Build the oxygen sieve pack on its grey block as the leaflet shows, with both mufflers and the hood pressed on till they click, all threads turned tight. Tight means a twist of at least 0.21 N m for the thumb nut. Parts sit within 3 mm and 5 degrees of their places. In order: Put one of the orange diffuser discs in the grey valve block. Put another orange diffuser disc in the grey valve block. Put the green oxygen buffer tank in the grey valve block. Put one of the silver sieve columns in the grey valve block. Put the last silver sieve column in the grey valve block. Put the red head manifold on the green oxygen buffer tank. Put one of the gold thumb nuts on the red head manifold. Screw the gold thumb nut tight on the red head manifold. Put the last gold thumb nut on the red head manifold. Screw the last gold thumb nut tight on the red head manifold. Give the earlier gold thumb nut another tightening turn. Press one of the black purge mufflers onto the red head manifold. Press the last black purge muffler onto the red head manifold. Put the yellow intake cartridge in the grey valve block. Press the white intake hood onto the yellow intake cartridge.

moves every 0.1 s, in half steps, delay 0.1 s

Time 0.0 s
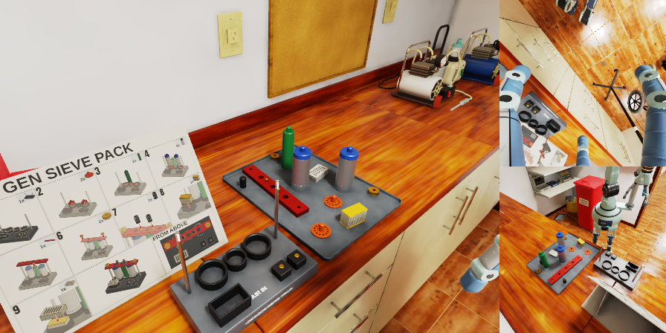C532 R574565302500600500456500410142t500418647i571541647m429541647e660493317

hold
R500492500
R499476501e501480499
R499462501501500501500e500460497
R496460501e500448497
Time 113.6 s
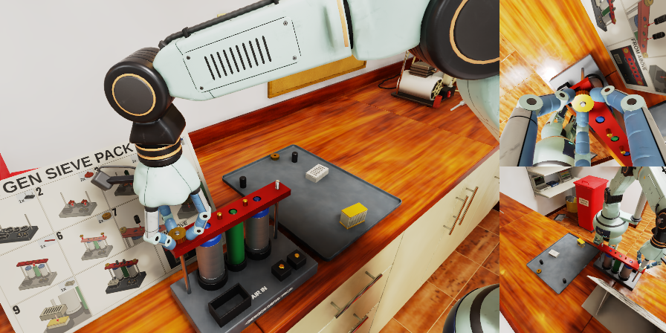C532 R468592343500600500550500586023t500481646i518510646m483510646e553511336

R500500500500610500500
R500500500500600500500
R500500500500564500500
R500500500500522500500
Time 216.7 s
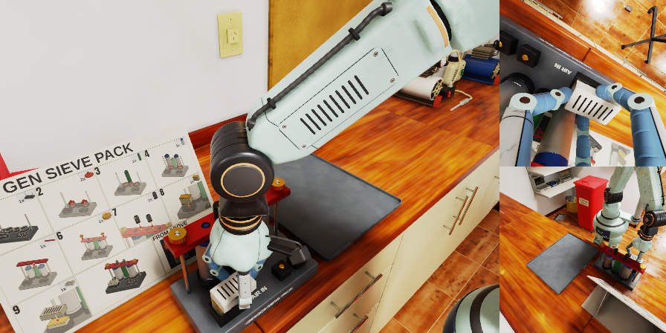C532 R493613335496600507423501437037t500476645i525514646m477514645e568499332

hold
Ri465483478
hold
R499502502500502500500
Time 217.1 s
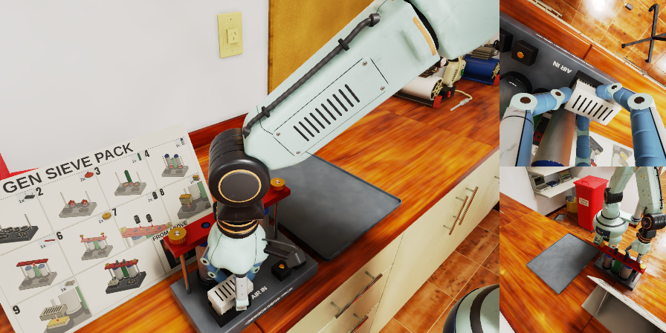C532 R492614335495600507423500437037t500476645i525514646m477514645e565500332

R498504505498506499500
R495508511498508499500
R496512509499506497500
R498514504
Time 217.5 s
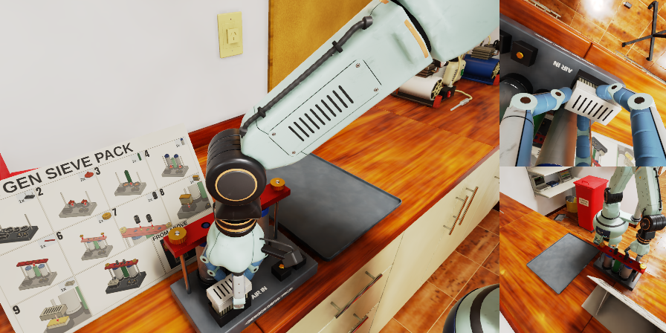C532 R491616337496600506420500440037t500476645i525514646m477514645e564501333

R498512499
R500508500t501518492i466483479m531490484
R500504500
R500502500
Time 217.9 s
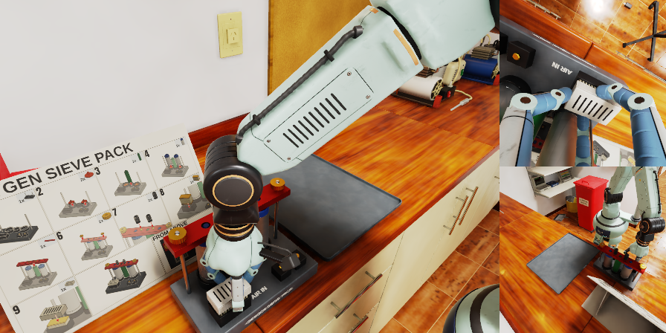C532 R491618337497600506420501440037t500476645i525514646m477514645e563502333

hold
hold
R500506500
R500512500
R500514500
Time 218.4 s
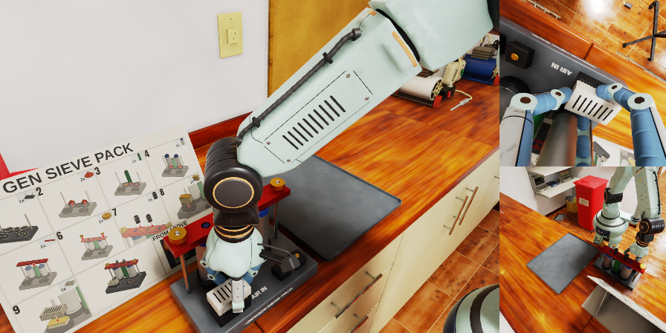C532 R491619337497600506420501440037t500476645i525514646m477514645e562503333

R500514500
R500516500
R501518498t501517492i466484479
R501518498500502500500
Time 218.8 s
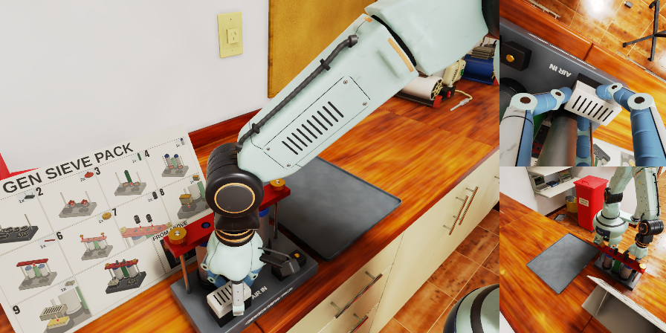C532 R491621337496600506420500440037t500476645i525514646m477514645e561503333

Rt500521490i469483482m528483484
hold
hold
R500504500
R500496500
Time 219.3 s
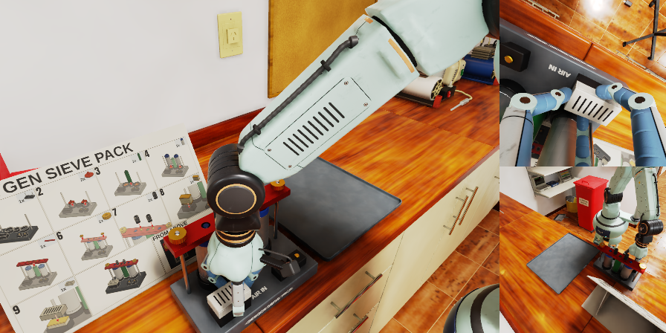C532 R491621337496600506419500441037t500476645i525514646m477513645e561503333

R500496500
hold
R500496500500500500500
hold
R500500500
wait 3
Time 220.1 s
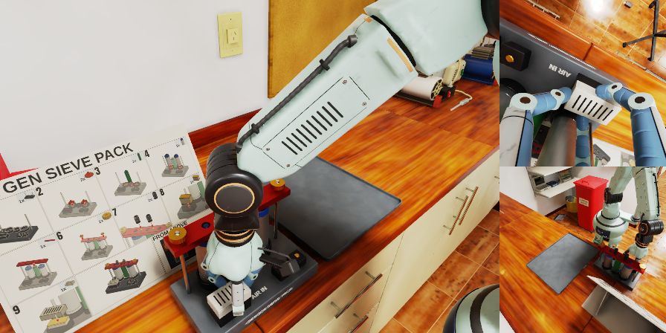C532 R491621337496600506419500441037t500475645i526514646m477513645e561503333

Rt500518491i473485485m524487487
Rt500508497i488493496m511494496
Rt500499500i501500500m499500500
Rt500497500i502501500m498501500
Rt500496500i503502500m496502500
Rt500493500i504503500m495503500
Rt500494501i504504500m495503501
Ri501502500m497502501
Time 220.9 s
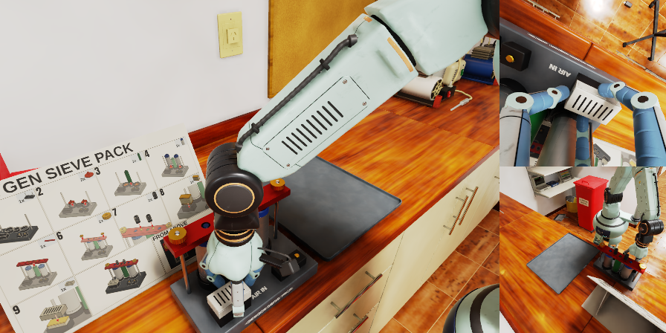C532 R491621337496600506419500441047t500470645i529516646m473515646e561503333

Rt500498501
hold
hold
R503478497t500499500
R509456491
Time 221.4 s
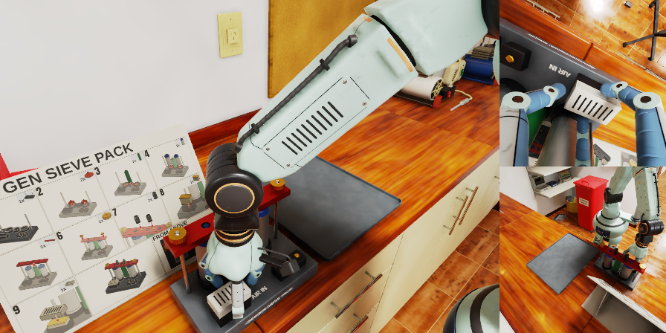C532 R491620337497600506419501441053t500466647i531518646m470517646e561503333

R520444476
R531440461
R538440449
R543446443
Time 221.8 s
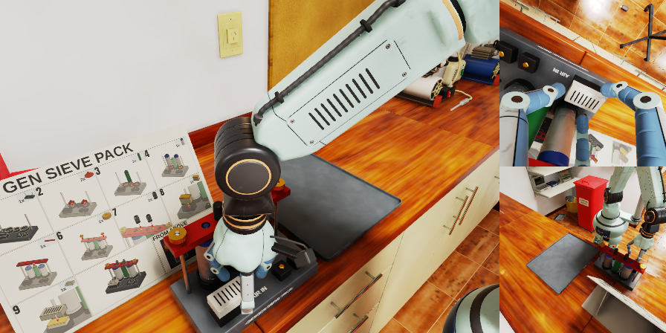C532 R496608331496600506419500441054t500465647i531518646m470517646e570497331

R545452443
R542456444
R536466455
R525478468
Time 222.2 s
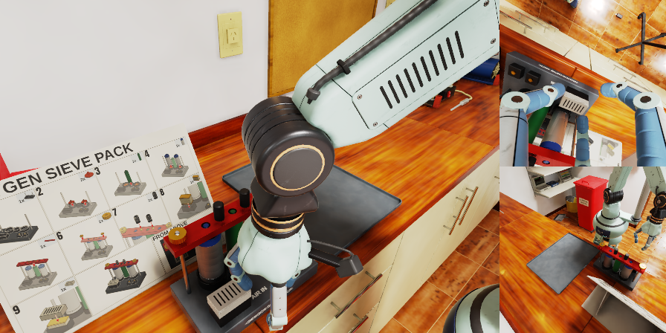C532 R506597318496600506419500441054t500465647i531518646m470517646e582491328

R512490483
hold
hold
hold
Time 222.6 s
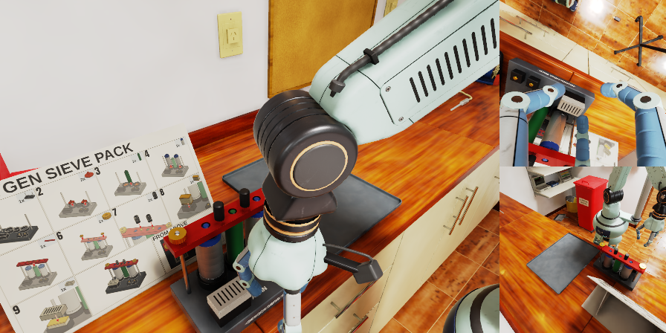C532 R508595315496600506419501441054t500465647i531518646m470517646e585489327

hold
hold
R500500500
hold
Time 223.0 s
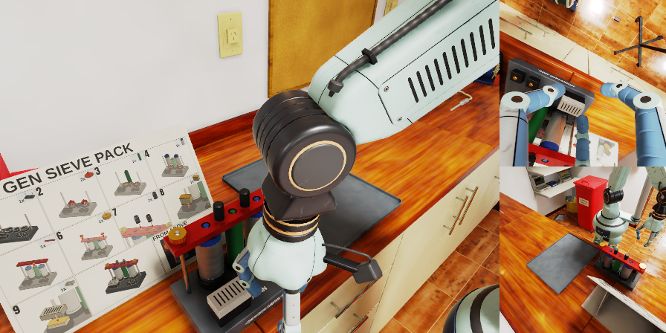C532 R508595315496600506419501441054t500465647i531518646m470517646e585490327

hold
hold
hold
hold
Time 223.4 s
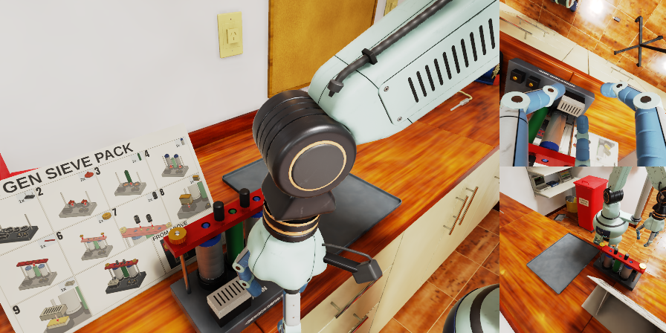C532 R508595315496600506419501441054t500465647i531518646m470517646e585490327

done
